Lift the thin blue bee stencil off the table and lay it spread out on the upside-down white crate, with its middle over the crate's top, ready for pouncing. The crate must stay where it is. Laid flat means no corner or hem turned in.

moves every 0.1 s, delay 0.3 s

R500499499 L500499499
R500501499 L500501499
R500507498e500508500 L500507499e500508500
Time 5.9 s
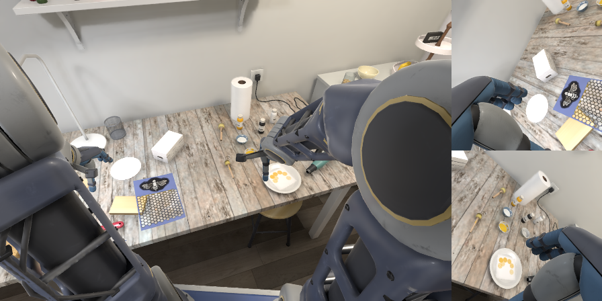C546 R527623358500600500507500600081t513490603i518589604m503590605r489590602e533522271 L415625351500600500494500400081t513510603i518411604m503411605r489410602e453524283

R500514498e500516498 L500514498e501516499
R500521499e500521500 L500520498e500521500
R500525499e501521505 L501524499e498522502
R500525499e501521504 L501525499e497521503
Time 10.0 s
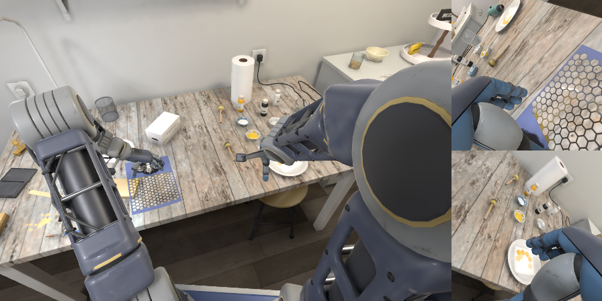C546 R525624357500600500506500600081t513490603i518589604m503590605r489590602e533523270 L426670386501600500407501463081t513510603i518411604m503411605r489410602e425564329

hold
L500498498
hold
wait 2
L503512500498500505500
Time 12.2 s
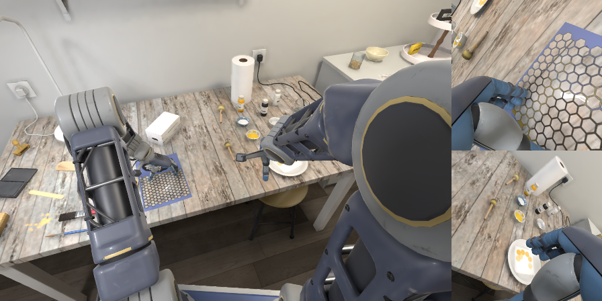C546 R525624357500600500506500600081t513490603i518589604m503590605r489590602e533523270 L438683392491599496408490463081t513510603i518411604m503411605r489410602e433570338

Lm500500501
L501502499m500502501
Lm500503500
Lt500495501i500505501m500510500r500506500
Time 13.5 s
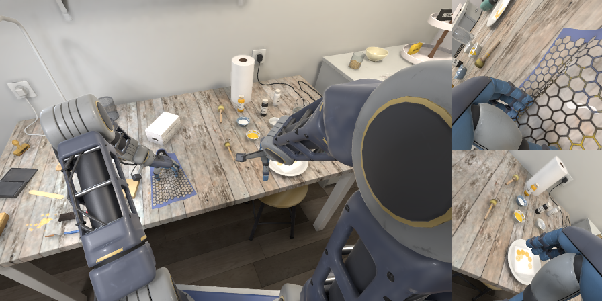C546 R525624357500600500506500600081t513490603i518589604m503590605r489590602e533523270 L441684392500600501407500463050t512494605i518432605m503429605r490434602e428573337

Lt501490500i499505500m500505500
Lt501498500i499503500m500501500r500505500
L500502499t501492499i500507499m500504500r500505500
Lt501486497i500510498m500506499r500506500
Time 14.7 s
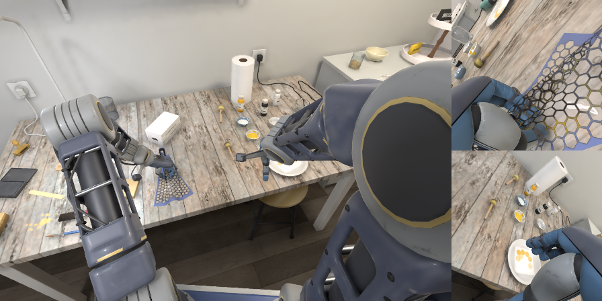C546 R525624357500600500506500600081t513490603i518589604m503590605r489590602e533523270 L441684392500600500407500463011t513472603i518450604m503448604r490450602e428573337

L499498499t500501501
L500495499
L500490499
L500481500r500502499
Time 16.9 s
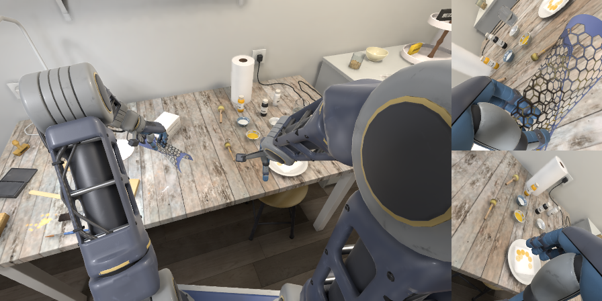C546 R525624357500600500506500600081t513490603i518589604m503590605r489590602e533523270 L439649400500600500422500437013t512477604i518451605m503451605r489456602e439552327

L490494544502485502500i500501500m500501500
L489494546502485502500
L489495547502485503500
L488498546502485503500t500498500i500502500r500501500
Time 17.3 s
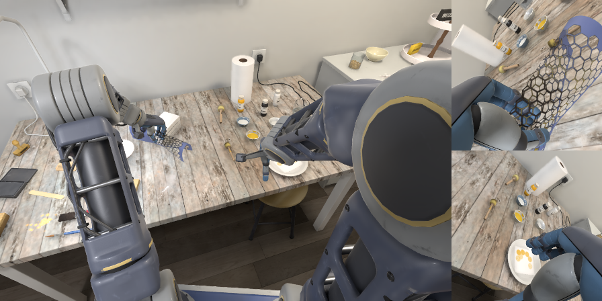C546 R525624357500600500506500600081t513490603i518589604m503590605r489590602e533523270 L435647413497600502435500424012t512476605i518452605m503451605r489456603e441557332

L489501546502485502500
L488505546502485502500m500501500
L490511543502485502500r500502499
L492516537501485501500t500498499i500502499
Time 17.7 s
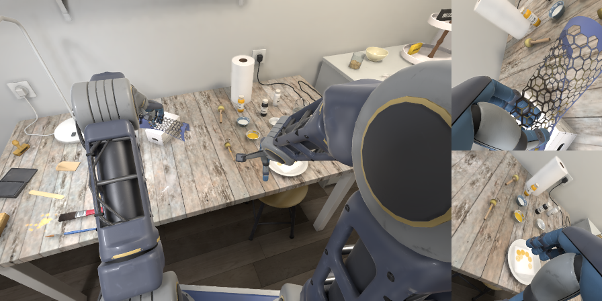C546 R525624357500600500506500600081t513490603i518589604m503590605r489590602e533523270 L430646434493600503453500412011t512476605i518452606m503452605r489457603e446570342

L495519526501488500500m500501500
L497520515501491500500
L498514507
L499509502t500499500
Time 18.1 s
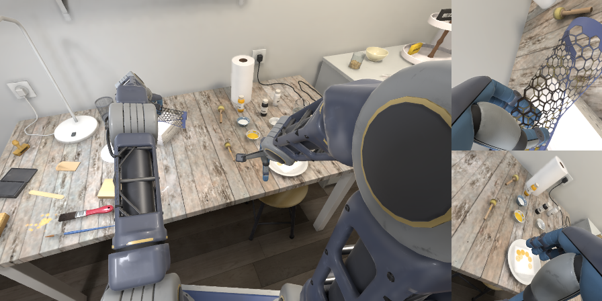C546 R525624357500600500506500600081t513490603i518589604m503590605r489590602e533523270 L426652452490600502474500404009t513475604i518454605m504452605r489458602e447592351

hold
L500501499
hold
hold
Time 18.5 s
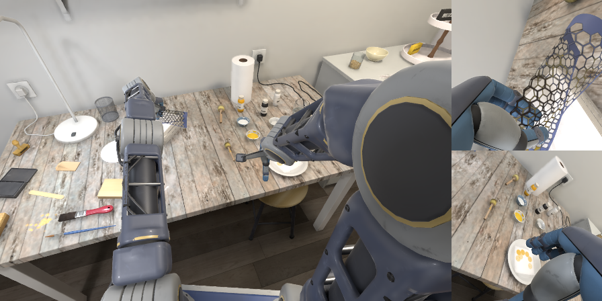C546 R525624357500600500506500600081t513490603i518589604m503590605r489590602e533523270 L425658455490599502479500402008t513474604i518454605m504453605r489458602e447598353

hold
Lt500499500
L500499499t500508502i500490503m500490503r499489503
L500500499t500524502i500471503m499472503r497468504
Lt500533499i500459499m500460500r498458501
L500500499t500531496i500464495r501464498
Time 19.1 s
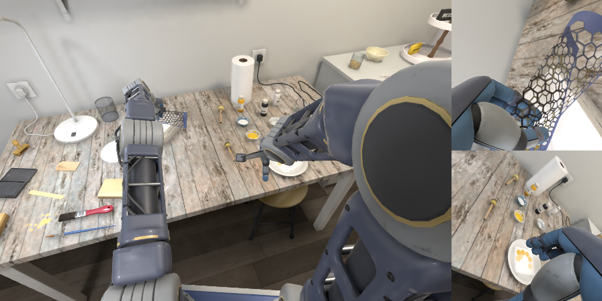C546 R525624357500600500506500600081t513490603i518589604m503590605r489590602e533523270 L425659455490599503479500402011t513475605i518453606m503452606r489457603e447598353

L500501499t500522495i500480496m500481497r503479496
L500502499t500509497i500494498r503490497
L500502498t500501500m500497499
L501503498
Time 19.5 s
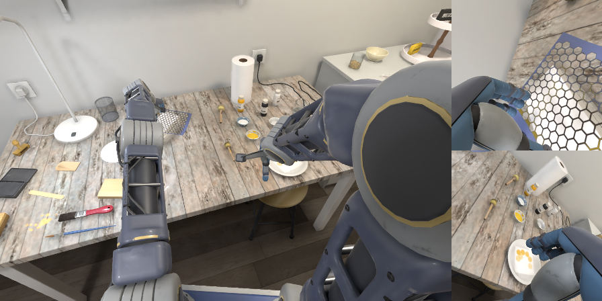C546 R525624357500600500506500600081t513490603i518589604m503590605r489590602e533523270 L425659455490599503479500402081t513510603i518411604m503413606r488414604e447599353

L501504499
L500505499
L500504499
L500504499
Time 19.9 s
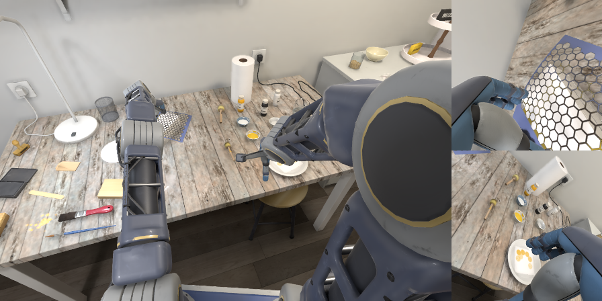C546 R525624357500600500506500600081t513490603i518589604m503590605r489590602e533523270 L425661455490599503479500402081t513511603i518414605m503410605r490410602e447600353

L500504499
L500503499
L500501499
L500501499
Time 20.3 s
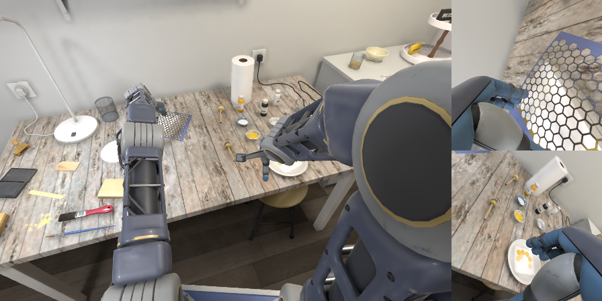C546 R525624357500600500506500600081t513490603i518589604m503590605r489590602e533523270 L425664455490599503479500402081t513511603i518414605m503410605r490410602e447601353

hold
hold
hold
hold
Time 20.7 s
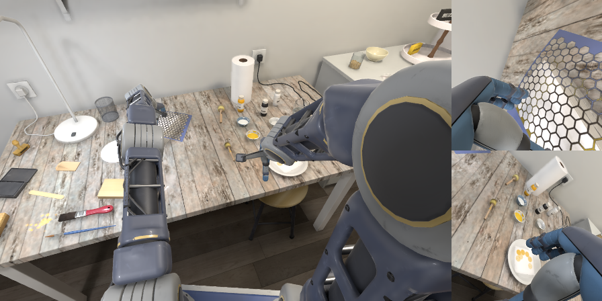C546 R525624357500600500506500600081t513490603i518589604m503590605r489590602e533523270 L425665455490599503479500402081t513511603i518414605m503410605r490410602e446602353

L500497498
L500492498
L501486498
L501476496
L500466491
L500459483e511453490
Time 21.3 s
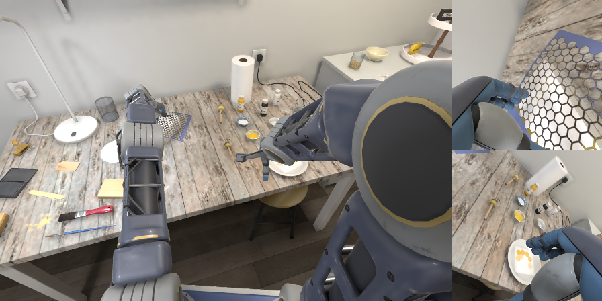C546 R525624357500600500506500600081t513490603i518589604m503590605r489590602e533523270 L425663455490599503479501402081t513511603i518414605m503410605r490410602e447599353

L500458475
L501463467
L501471463
L501480470
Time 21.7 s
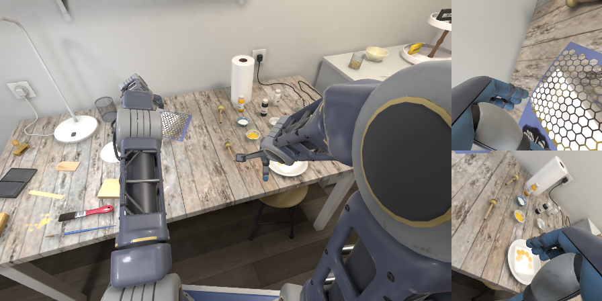C546 R525624357500600500506500600081t513490603i518589604m503590605r489590602e533523270 L425648450490599503479501402081t513511603i518414605m503410605r490410602e451580348

L500489480
L500496490
hold
hold
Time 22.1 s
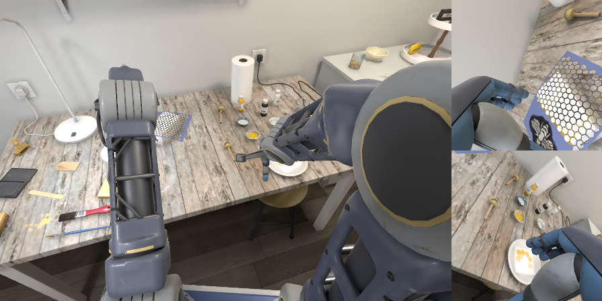C546 R525624357500600499506501600081t513490603i518589604m503590605r489590602e533523270 L425637437490599503479501402081t513511603i518414605m503410605r490410602e452563340

hold
hold
hold
hold
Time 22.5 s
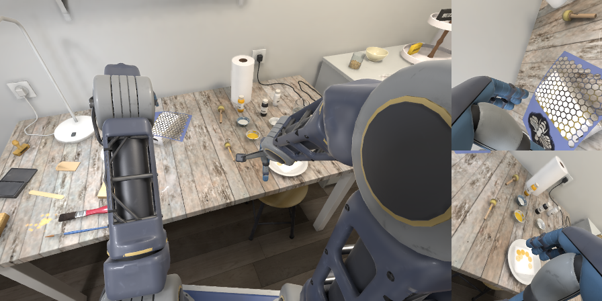C546 R525624357500600500506500600081t513490603i518589604m503590605r489590602e533523270 L425637435490599503479500402081t513511603i518414605m503410605r490410602e452562339

hold
hold
hold
hold
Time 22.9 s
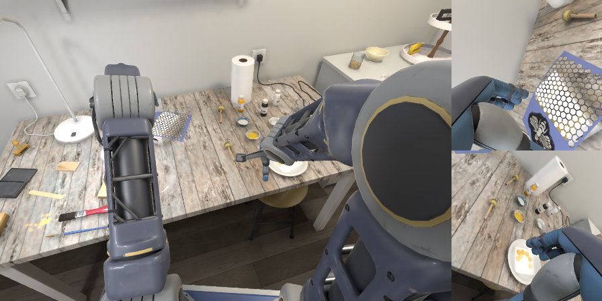C546 R525624357500600500506500600081t513490603i518589604m503590605r489590602e533523270 L425637435490599503479500402081t513511603i518414605m503410605r490410602e452562339

hold
hold
hold
hold
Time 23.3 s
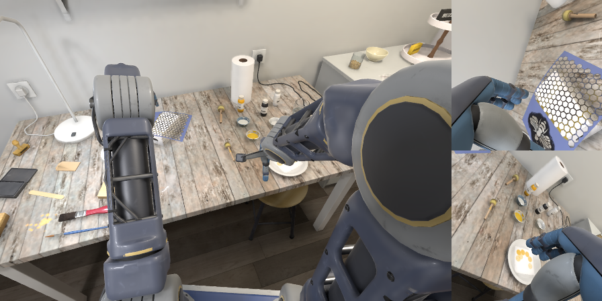C546 R525624357500600500506500600081t513490603i518589604m503590605r489590602e533523270 L425637435490599503479500402081t513511603i518414605m503410605r490410602e452562339

done
